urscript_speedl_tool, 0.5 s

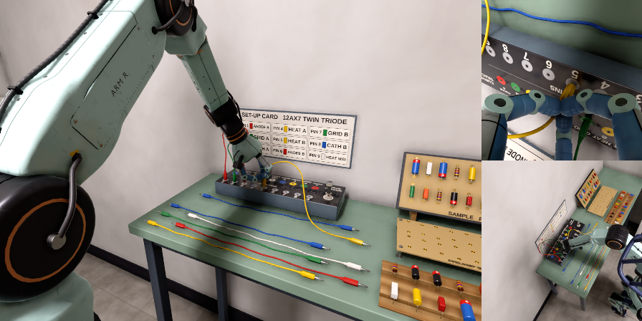R 64 342 789, 49 87 10, -59 25 76, 0, tips 0 -8 132, 7 2 131, -5 6 135. Base. Camera 428, -1 34 94, 100 3 0

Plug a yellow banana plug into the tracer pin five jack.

speedl(in_tool([0.005, 0.004, 0.010, 0.00, 0.00, 0.00]), a=5)
rq_move(232)
set_thumb([0.000, 0.003, -0.005])
set_index([-0.004, -0.004, -0.007])
set_middle([0.006, -0.002, -0.008])
set_base([0.000, 0.000, 0.000])
